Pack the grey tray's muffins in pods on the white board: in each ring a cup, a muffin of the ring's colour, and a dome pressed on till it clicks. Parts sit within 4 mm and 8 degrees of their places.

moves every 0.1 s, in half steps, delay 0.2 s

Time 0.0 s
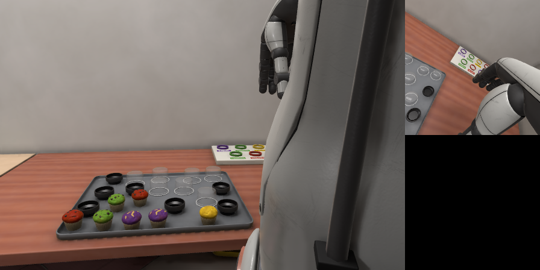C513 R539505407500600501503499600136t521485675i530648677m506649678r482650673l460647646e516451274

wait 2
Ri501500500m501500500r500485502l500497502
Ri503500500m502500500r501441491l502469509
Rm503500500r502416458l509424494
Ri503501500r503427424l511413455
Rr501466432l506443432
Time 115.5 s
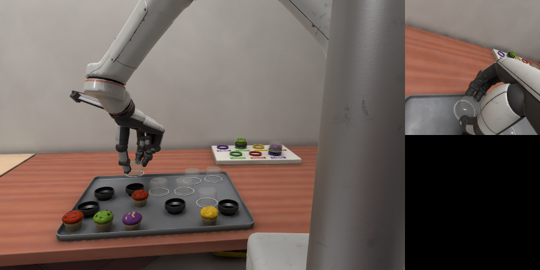C513 R448561447490599512543493590042t522535676i534598678m509598677r486560581l469559574e515448353

R563452559498498499500
R575472569498496499500t500505499i500496499m500497500
R581488574
R583492576502496501500
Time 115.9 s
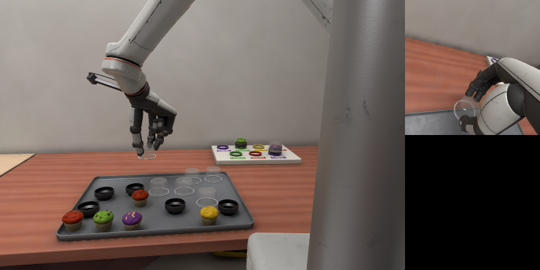C513 R460552459490599511541494591041t522535676i534598678m509598677r486560581l469559574e523444355

R581494574
R581494574502498501500
R580496576502498501500
R580496576502496501500
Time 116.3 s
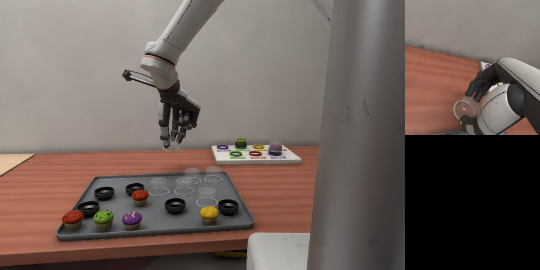C513 R480550479489599510539495592040t521535676i534597678m509597678r486560581l469559574e530444362

R581496574
R581496574503498499500
R580496576503498499500
R580496576502498501500
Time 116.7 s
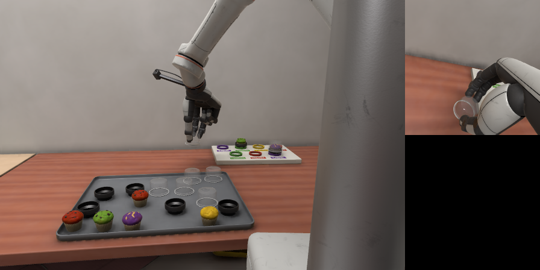C513 R495550494489599510537495593040t521536676i534597678m509597678r486560581l469559574e536447370

R580496576502496501500
R581496574
R583496576503498499500
R582496577503498499500
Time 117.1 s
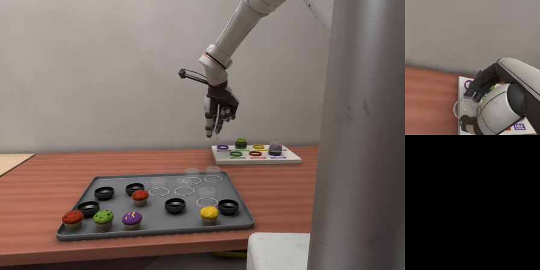C513 R513550511489599509534495594040t521536676i534597678m509597678r486560581l469559574e543454379

R580496576504496500500
R578498575
R576504571502498501500
R569512565502498501500
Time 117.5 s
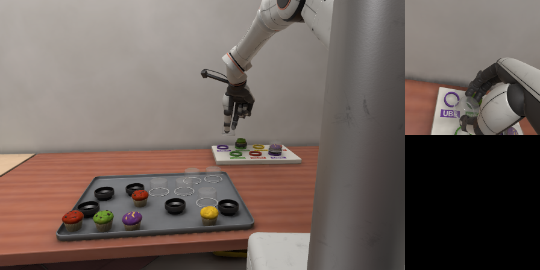C513 R530549528489599510532494595040t521536676i534597678m509596678r486560581l469559574e550465389

R548518545t501505499
R527520525
R508512510503500499500
R503504502
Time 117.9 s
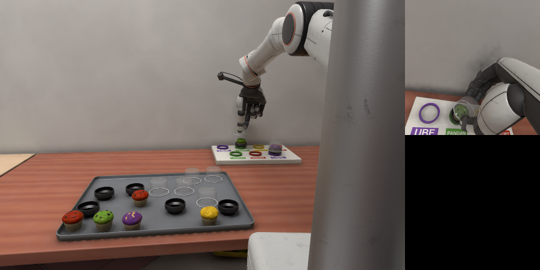C513 R541553539488599509531495595039t522536676i534597678m509596678r486560581l469559574e554478397

hold
hold
R499498497
hold
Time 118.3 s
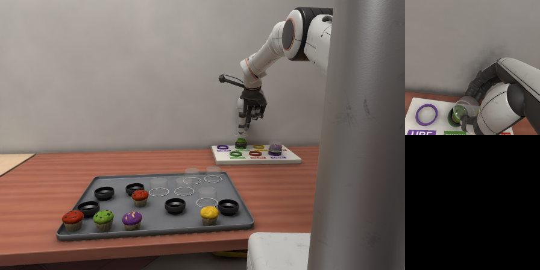C513 R542554539489599510531494595039t522536676i534597678m509596678r486560581l469559574e554478398

R499498497
R498498496
hold
hold
hold
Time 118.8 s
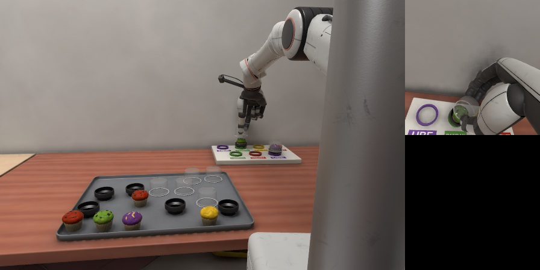C513 R541554539489599510531494595039t522536676i534597678m509596678r486560581l469559574e554478397

R502512497
R502526497
R503532499
R503526499
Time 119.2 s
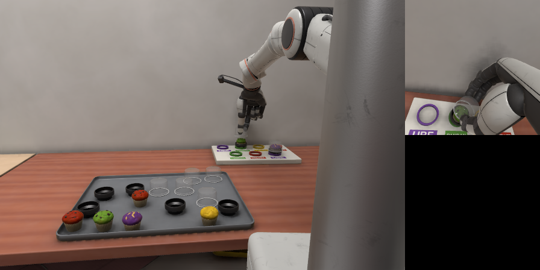C513 R541556539489599510531494595039t522536676i534597678m509597678r486560581l469559574e554479398

R502522497
R500516496
R501508498
hold
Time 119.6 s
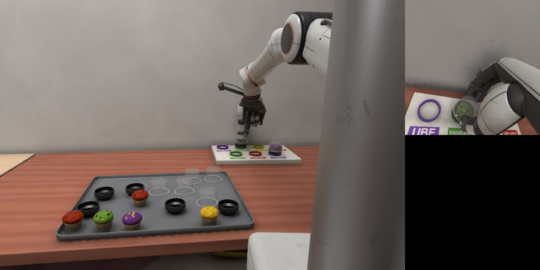C513 R541562539489599510531494595041t522535676i534598678m509597678r486560581l469559574e554480398

hold
hold
Rt501506499i499496499
Rt500502500i499499500m500499500
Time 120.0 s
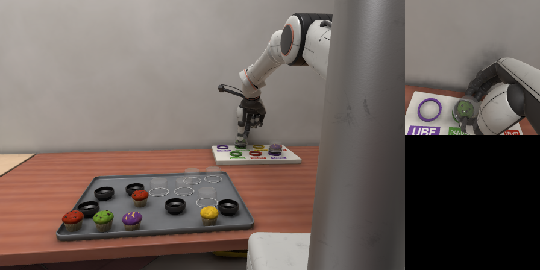C513 R541563539489599510531494595044t522533676i535599678m509598678r486560581l469559574e554481399

Rt500499500i500501500m500501500
Rm500502500
Rt500499500i500502500m500502500
Rt500498500i500502500m500503500
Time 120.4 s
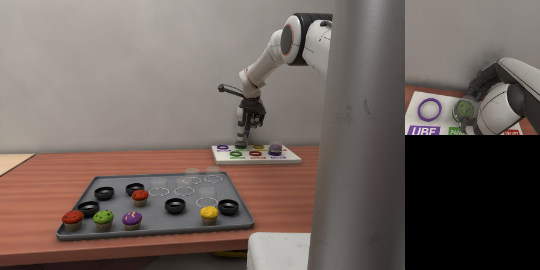C513 R541563539489599510531494595047t522531677i535600678m509599678r486560581l469559574e554481399

Rt500497500i500503500m500503500
hold
Rt500499500m500502500r500499502l501498503
Ri499501500r500496505l500499505
Rr500498509
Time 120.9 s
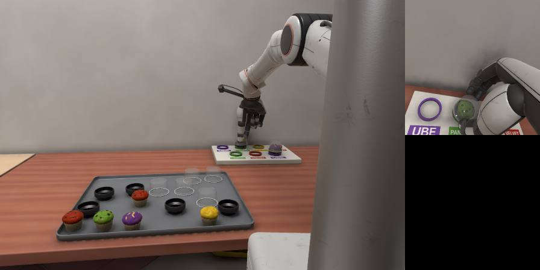C513 R541563539489599510531494595053t521529677i535603678m509603678r486559582l469558575e554481399

R499482497l500499505
R499466497r500500506
R501458498l500500502
R502464497r500500503l501500502
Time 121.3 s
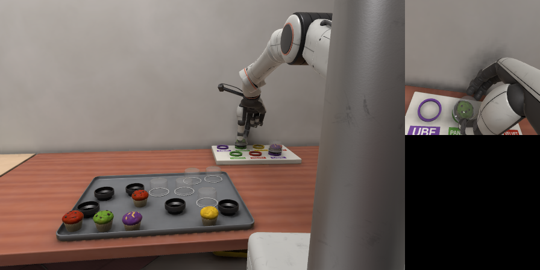C513 R541560539489599510531494595053t521529677i534604678m509603678r486557591l469557581e554479398

R502478497l501500502
R501492498
Rl500499502
hold
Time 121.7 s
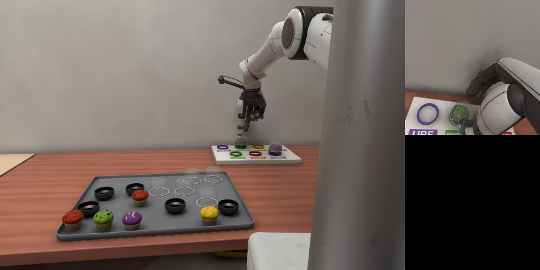C513 R541555539489599510531494595053t521529677i534604678m509603678r486557593l470557583e554478398

hold
hold
R504496498l501500500
hold
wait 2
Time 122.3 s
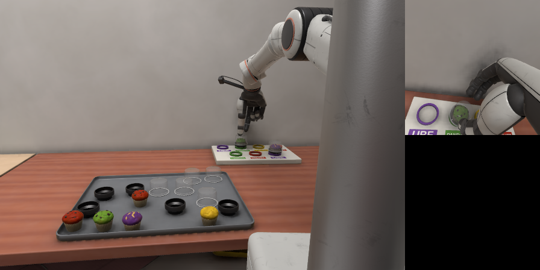C513 R542555539489599510531494595053t521529677i534604678m509603678r486557594l470556584e554478398

Rt500506500i500494500m500494500
Rt500511500i500489500m500488500
R498498499502500501500t500512500i500488500m500488500
R498498499503500499500t500511500i500487500m500487500
R497498498t500510500i500487500m500488500
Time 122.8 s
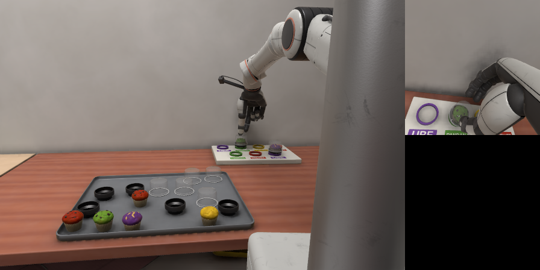C513 R541555539489599510531493595034t521538677i534594678m509593678r486557594l470556584e554478397

R497498498503500499500t500510500i500494500m500494500
R498500499t500502500i500497500
R498500499503500499500t500507498i499495499m500495498r500500499l500500499
R498498499t500501500i500497500m500498500r499500500l500500501
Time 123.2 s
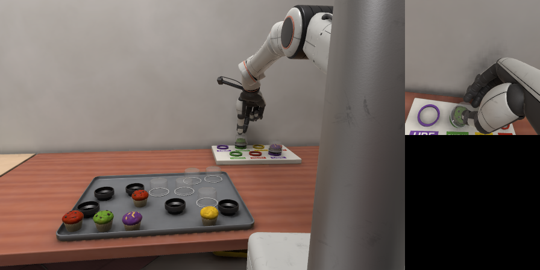C513 R540555540489599512531492595014t522548677i534584678m509584678r486557594l470556584e554477397

R498498499t500504499i499497499m500498499l500499500
R499500497t501511497i499495498m500495498r500500497l500500497
R499502497t500499500i500501500m500500501r500500501l501500500
Rt500504499i500498499m500498499r500500499l501500499
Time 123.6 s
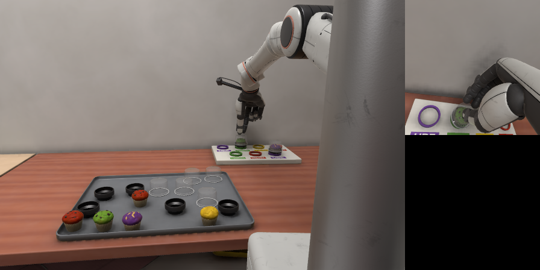C513 R540556540490599513530491595005t522553675i533579677m509580677r486557593l470555584e553477397

R501502498503500499500t499494502i501503501m500503501r500500502l500500502
R502506497t500501500i500500501m500500499r500501500
R500508496500500500500t500505499i500498500m500498500r500501496l500501497
R502512497t500497501i500501500m500502501r500500501l501500501
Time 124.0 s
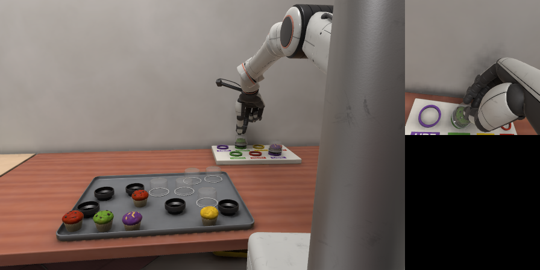C513 R540556540490598514530490595004t522554675i533580678m509580677r486557593l469555584e553477397

R502516497l501500501
R501520494t499493503r500500503
R502524492t499492503m500505503r500500501
R502526492t499490503m500506503
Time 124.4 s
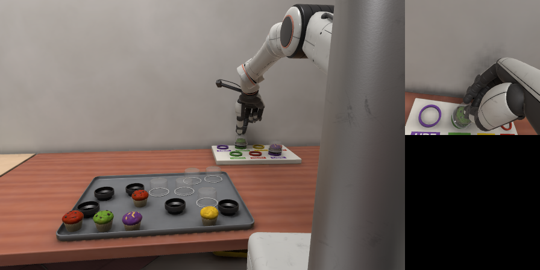C513 R540557540490598514530489595001t522557675i533581678m509578676r486557594l470556585e553477397

Rt499489503
Rt499487503m501506503
Rt499486504m501507504
Rt499485504m501508504
Rt498484504
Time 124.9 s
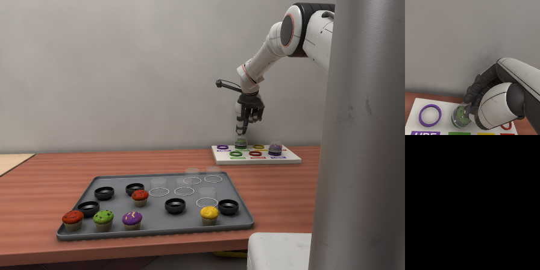C513 R540557539490598515531489595001t522557675i533581678m509578676r486557594l470556585e553477397

Rt498483503m500509504
Rt498483503
Rt498484503m500508504
hold
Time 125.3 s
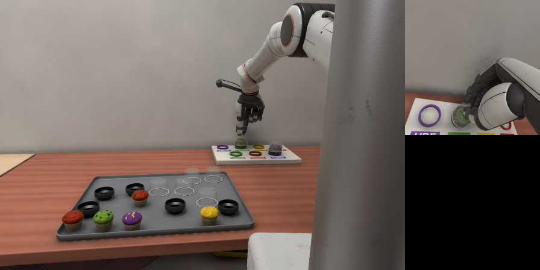C513 R540556540490598515531489595009t521551676i533581678m509583679r486557594l470556585e553477397

Rm500496498
Rm500494497
Rt499495501
Rt500506499
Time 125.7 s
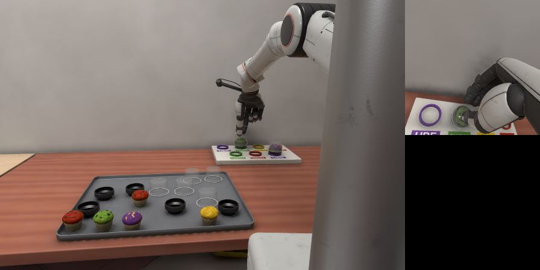C513 R540558539490599513531491595022t520539679i533581678m509584678r486557594l470556585e553477397

Rt502515497r500500499
Rt502520495i500498499m500498499r500500497l500500497
Rt502520496r500500496l500500496
Rr500500496
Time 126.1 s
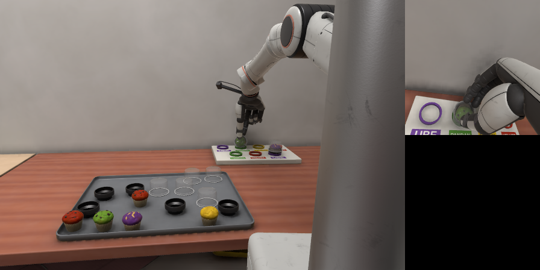C513 R540558539490599514531490595021t520540679i533580677m509584678r486557593l470556584e553477397

Rt502513497m499493497r500501496l500501497
hold
hold
Rt500511498m500493498l501500500
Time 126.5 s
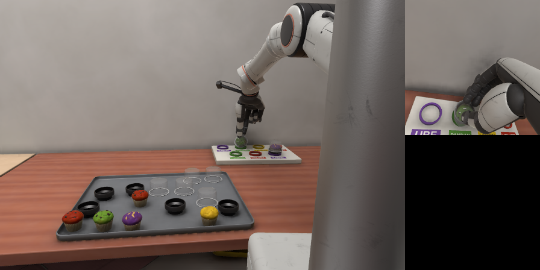C513 R540558539490598514531490595016t521545678i533579677m509586678r486558588l469557580e553477397

R501514498t500506499m500496499
R502506501t500501500m500499500l500500501
R502496501t500499500i500501500m500501500l499500500
R502488501t500498500i500502500m500503500
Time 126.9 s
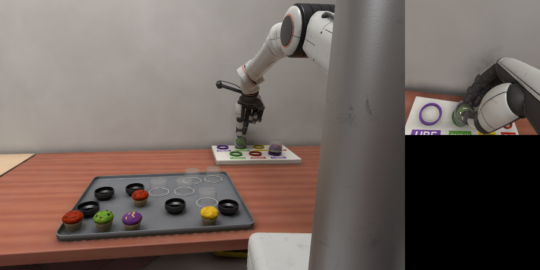C513 R540558539490599514531490595016t522544678i533579677m509585678r486558588l470557580e553477397

R502484501t500498500i500503500m500504500
R503486499t500497500i500504500m500504500l501500500
Rt500494499i500511501m500507500r500500503l501500502
R505496496499500502500t500490499i500516501m500512500
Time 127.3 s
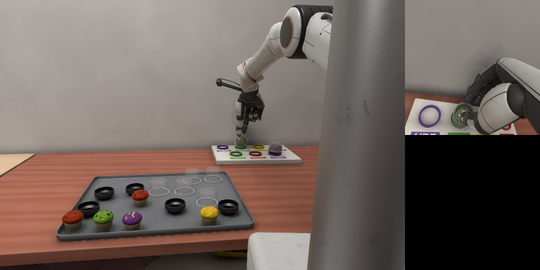C513 R540556540490599513531490595022t521542678i533582677m509589678r486558588l469557580e553477397

R505496496497500501500t500488499i500518501m500514500l500500502
R507496497497500501500m500509500r500500503l500500502
R505498496497500501500t500496500i500507500
R507500497
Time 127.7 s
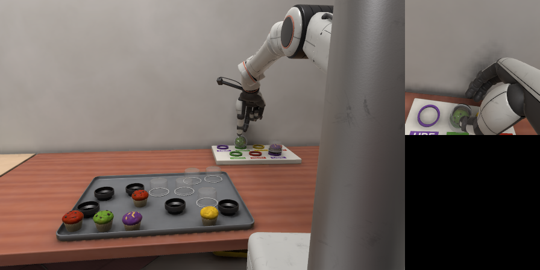C513 R541555539489599512531492595050t521530677i533601678m509603678r486558591l469557582e554478397

R504502498499500502500i500501500r500499502l501499501
R504504498
R502504497l501499501
R502508497
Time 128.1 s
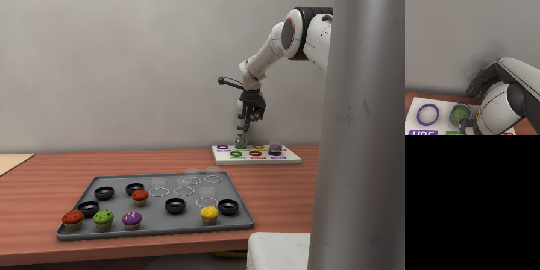C513 R541556539489599511531493595053t521529677i534603678m509603678r486557594l470556584e554478398

R501514498
R501524498
R501526498
R499522497500500500500
